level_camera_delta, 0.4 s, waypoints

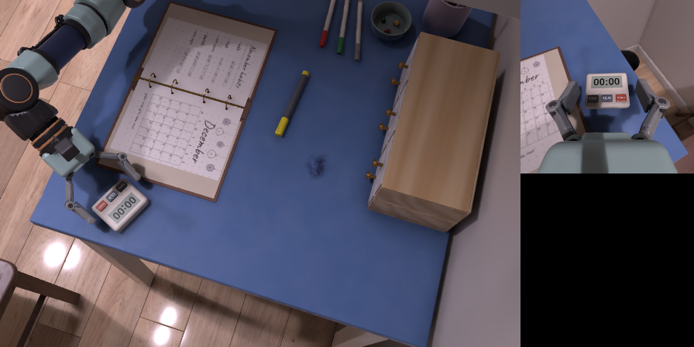R -245 885 282, 62 54 -56, -66 -2 -75, 90. Base. Camera 922, 0 94 35, 100 0 0

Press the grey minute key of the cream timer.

R483485486499500516500 B500500500
